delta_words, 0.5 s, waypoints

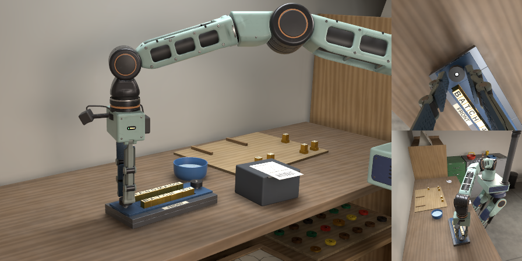R -144 428 1134, 0 100 0, -38 0 92, 34. Base. Camera 1298, 1 25 97, 100 -2 0

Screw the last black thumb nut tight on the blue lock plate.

R down 1 ccw 68 tipright 1 B500500500
